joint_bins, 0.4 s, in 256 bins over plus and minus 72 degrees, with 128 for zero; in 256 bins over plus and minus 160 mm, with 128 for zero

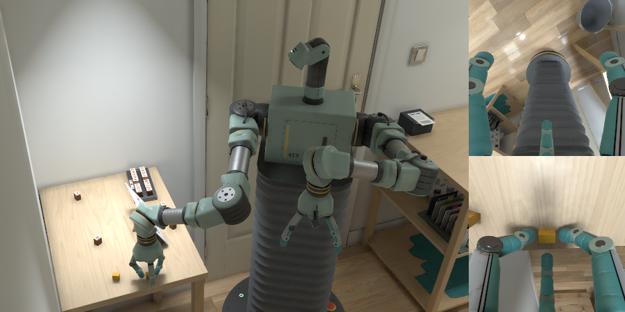R joints 79 -6 111 100 82 85 -30, 399 -464 27, 2 1 -100, 6 100 2, 37, tips 0 -26 147, 23 13 147, -23 13 147. L joints 103 14 -80 89 -124 129 -30, 487 21 358, 0 0 -100, 50 -87 0, 142, tips 0 82 147, 71 -41 147, -71 -41 147. Torso joints 417. Base. Camera 1628 -70 1361, -82 -9 -56, -13 99 4

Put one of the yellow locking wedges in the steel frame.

128 128 128 128 128 128 127 60 128 131 128 126 126 128 131 126 128 128 128 128 128 128 128 128 255 128 128 128 128 128 128 128 128 128 128 128 128 128
